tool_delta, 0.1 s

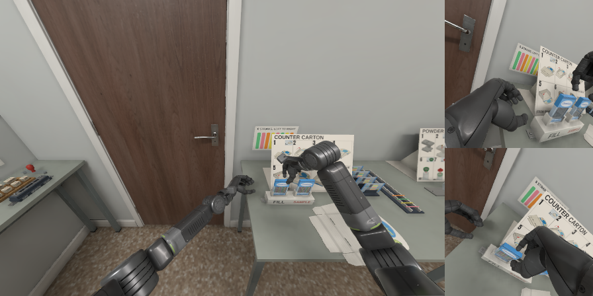R 272 446 457, 0 100 0, 1 0 100, 11, tips 15 28 124, 16 66 125, 7 44 74, -10 41 66, -21 40 59. L 141 536 495, 89 42 17, 6 27 -96, 30, tips 15 -24 125, 21 -69 126, 4 -69 125, -12 -70 122, -27 -72 109. Base. Camera 1439, 0 54 84, 100 0 0

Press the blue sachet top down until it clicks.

R500500500500500500499t500500500i500500500m499500499r500500500l500500500 L500500501500500500499t500500500i500501500m500500500r500500500l500501500 B500500500
